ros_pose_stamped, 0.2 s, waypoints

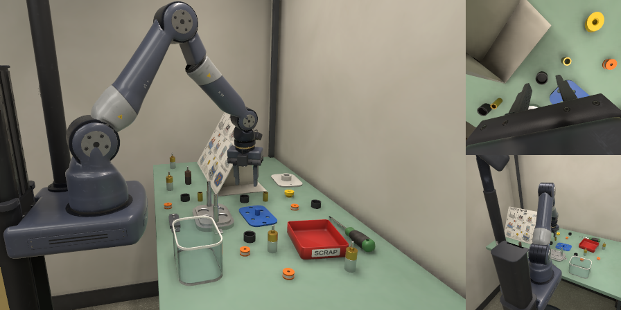R 502 149 894, 8 12 -99, 87 -50 1, 52. Base. Camera 212 -859 1276, 23 94 -27, 97 -23 0
pose: {position: {x: 0.5025, y: 0.1491, z: 0.8939}, orientation: {x: -0.863, y: -0.499, z: -0.065, w: 0.032}}
gripper: {position: 0.0519}
base: {forward: 0.0000, left: 0.0000, turn_left: 0.000}

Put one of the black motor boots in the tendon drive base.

pose: {position: {x: 0.4986, y: 0.1498, z: 0.8753}, orientation: {x: -0.863, y: -0.499, z: -0.065, w: 0.032}}
base: {forward: 0.0001, left: 0.0000, turn_left: 0.000}
